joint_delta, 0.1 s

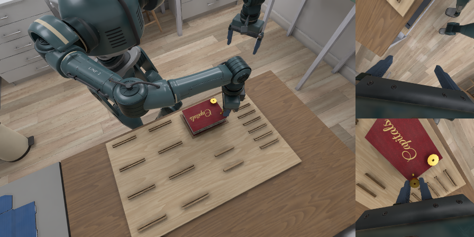R joints 86 5 -91 61 -92 87 -154, 544 0 77, 0 -1 -100, -51 86 -1, 24. L joints 115 56 -122 102 102 -76 128, 461 300 120, 1 0 -100, -100 4 -1, 110. Torso joints 387. Base. Camera 648 -397 700, -33 37 -86, 83 56 -8

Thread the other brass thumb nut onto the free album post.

R498520498539498498519494 B500500500
